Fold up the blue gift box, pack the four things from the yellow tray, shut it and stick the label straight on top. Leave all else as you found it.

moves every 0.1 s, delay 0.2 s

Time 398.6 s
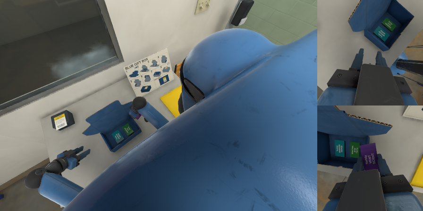C562 R453689330472594518559503581044e534650277 L390685274522580556593499464039e447651205 E451562

R461506467501508502500
R462509467501507502500
R464514468501507502500
R467517468501508501500
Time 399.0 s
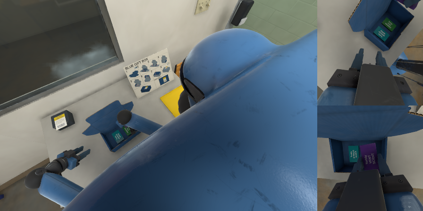C562 R436691316472593524569501573044e527651282 L390684274522580556593499464039e447651205 E451562

R473519473502508501500
R480518481502507501500
R489511490
hold
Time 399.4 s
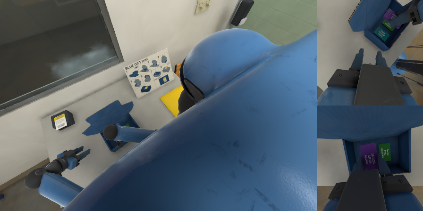C562 R423699303474592530577500564044e516651283 L390685274522580556593499464039e447651205 E451562

R501501500500500500500
hold
hold
R499513501
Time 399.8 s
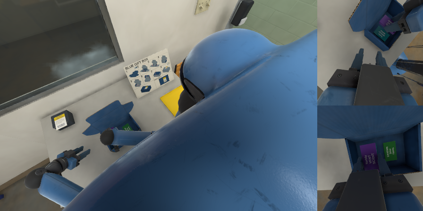C562 R421701302475592531578500562044e515651283 L390685274522580556593499464039e447651205 E451562

R498527502
R498534503
R499535502
R499532501
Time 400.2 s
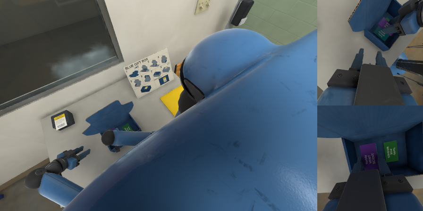C562 R420709303475592532578500562044e514650283 L390685274522580556593499464039e447651205 E451562

R499526501
R500518501
R501512500500499500517
R500506500
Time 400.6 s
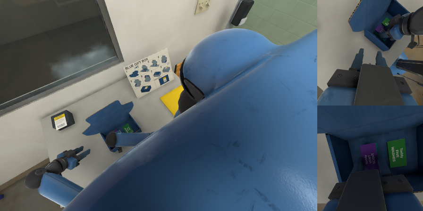C562 R420722303475592532578500562044e512650283 L390685274522580556593499464039e447651205 E451562

R500502500500500500500
hold
hold
hold
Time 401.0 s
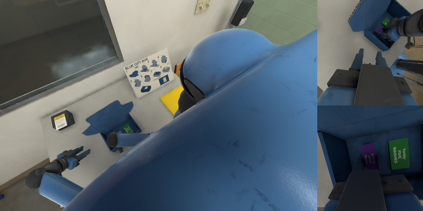C562 R419724303474591532578500563050e511650283 L390684274522580556593499464039e447651205 E451562

hold
hold
R501484499
R501466499
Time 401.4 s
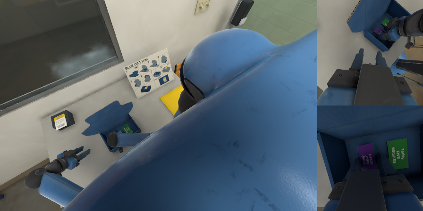C562 R419724303474591531578500563060e512650283 L390684274522580556593499464039e447651205 E451562

R501455498
R505451498500500500505
R512454505
R520462516499499499507
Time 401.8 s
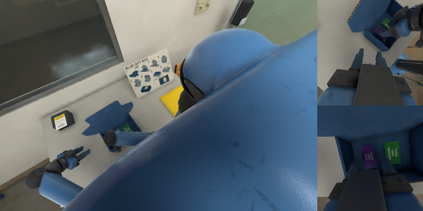C562 R421706303474591531578501563061e516651283 L390685274522580556593499464039e447651205 E451562

R528472527
R534482534500499499507
R537489537500500499500
R538493537499500498500
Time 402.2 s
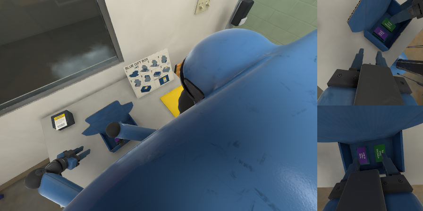C562 R432693313474592530577501564070e525651282 L390685274522580556593499464039e447651205 E451562

R539495536
R540496535500500498504
R540498535499500498500
R540499535
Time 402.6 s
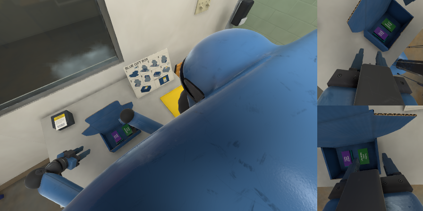C562 R449691329476593528577500564074e534651278 L390684274522580556593499464039e447651205 E451562

R541500534499501498500
R542500533498501498505
R543501532497501497500
R543502532497501497503
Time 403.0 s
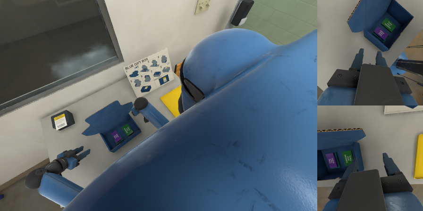C562 R467691344478594525577501564079e535650272 L390684274522580556593499464039e447651205 E451562

R543503531497501497500
R545503529496502496500
R546503528495502496500
R547504525496502496500
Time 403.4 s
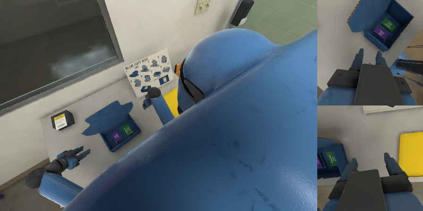C562 R487692357482596520578501563082e529651274 L390685274522580556593499464039e447651205 E451562

R549503521497502497500
R551503518498501498500
R551504515498500498500
R551505513
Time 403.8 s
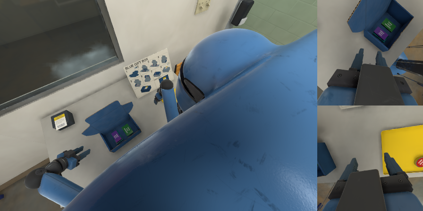C562 R508694366486598515579502561082e525651279 L390685274522580556593499464039e447651205 E451562

R552506511
R553506511
R553506509
R552507508
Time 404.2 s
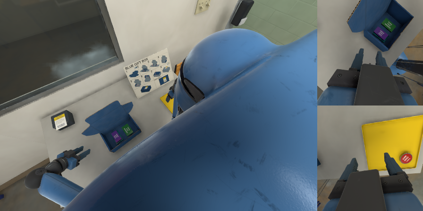C562 R531696371486598514579502561082e525651285 L390685274522580556593499464039e447651205 E451562

R552509507501500499500
R552510507501499499500
R551513506502499500500
R549516506502499500500
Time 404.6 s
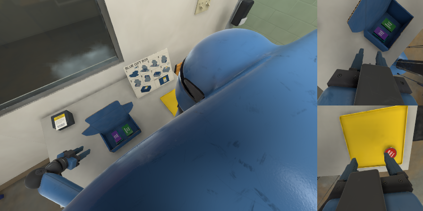C562 R554700374486598515579502562082e529650293 L390685274522580556593499464039e447651205 E451562

R540518506502499500500
R528517506503499500500
R514511503
hold
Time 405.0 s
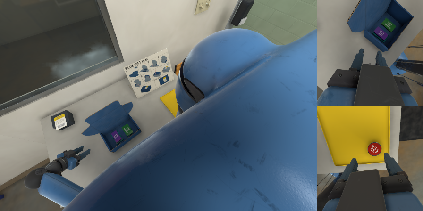C562 R571708377484597518578500563082e536649299 L390684274522580556593499464039e447651205 E451562

hold
R500499500
R500502500
R499512503
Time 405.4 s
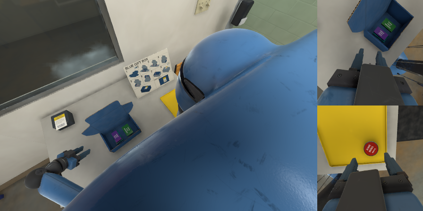C562 R572708377485597519577500563082e536649300 L390685274522580556593499464039e447651205 E451562

R497523507
R496529508
R496529508
R496523506
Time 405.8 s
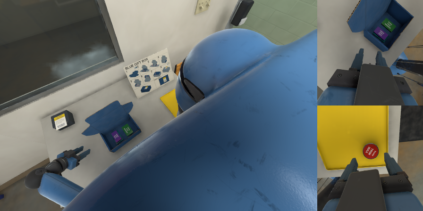C562 R571717379485597519577500563082e537648302 L390684274522580556593499464039e447651205 E451562

R497517504
R499514503
R499512502
R499506501
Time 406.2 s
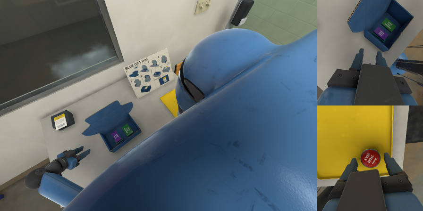C562 R569726382485597519578500563082e538647305 L390685274522580556593499464039e447651205 E451562

hold
R499501500500500500460
R499501500500500500460
R499501500500500500460
hold
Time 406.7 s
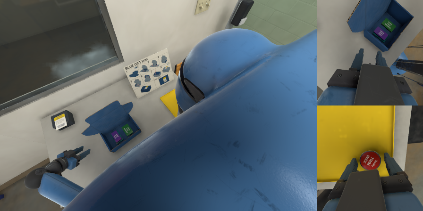C562 R569728382485597519577500563077e539647306 L390685274522580556593499464039e447651205 E451562

R500501500500501500460
R500501500500500500490
R500496500500500500490
R500487500500500500490
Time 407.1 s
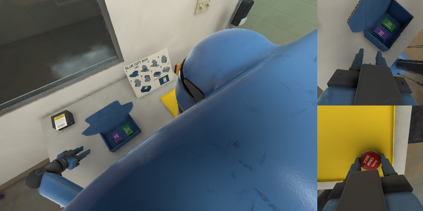C562 R569728382485597519578500563058e539647306 L390685274522580556593499464039e447651205 E451562

R501481500
R500480500
R500484500
R500492500
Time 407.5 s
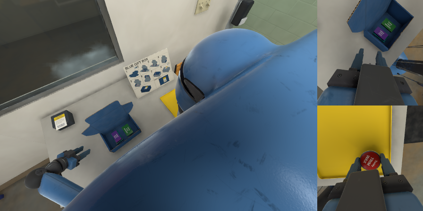C562 R569721382485597519578500563058e537648304 L390684274522580556593499464039e447651205 E451562

hold
hold
hold
hold
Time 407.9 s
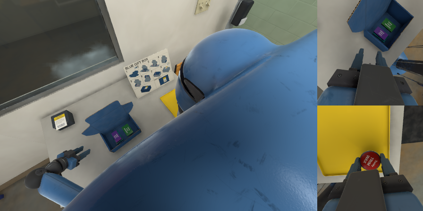C562 R569719382485597519578500563058e537648304 L390684274522580556593499464039e447651205 E451562

hold
R492486498499501500500
R483473495497502499500
R471471492495501498500
R460475489494501497500
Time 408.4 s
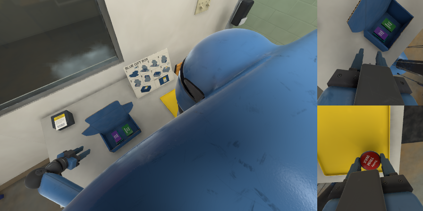C562 R567715381486597518578500562058e535648301 L390684274522580556593499464039e447651205 E451562

R454479486495501497500
R452483485496501498500
R451486484497500498500
R451487483498500499500
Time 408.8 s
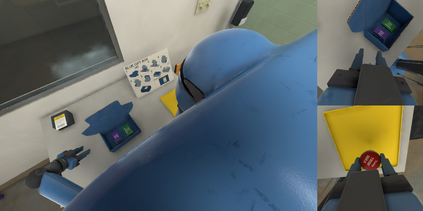C562 R549704377491599511580501561058e528650294 L390685274522580556593499464039e447651205 E451562

R452488482
R452490481500500500500
R451491481
R451492480
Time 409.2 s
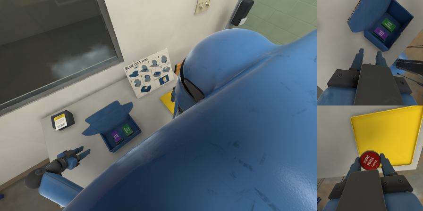C562 R528699369493599509580500560058e525651284 L390685274522580556593499464039e447651205 E451562

R452493478501499501500
R452493477502499502500
R452493476502499502500
R453494474502499502500
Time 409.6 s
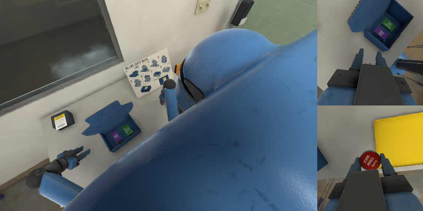C562 R506695360493599510579499561058e526651276 L390685274522580556593499464039e447651205 E451562

R454495473503499503500
R454496473503499504500
R455497471503499504500
R455498470502498503500
